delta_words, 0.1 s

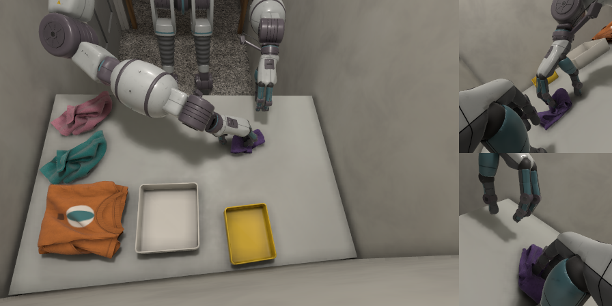R 126 796 423, 13 99 0, 99 -13 7, 60, tips 21 18 153, 29 98 155, 6 98 154. L 213 748 568, 2 93 -37, -4 37 93, 42, tips 21 -27 153, 30 -89 155, 6 -89 155. Base. Camera 822, 12 90 42, 99 -13 0

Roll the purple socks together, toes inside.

R down 3 tipaway 0 close 3t501502500i500497499m500499500 L right 0 open 1t500500500 B500500500
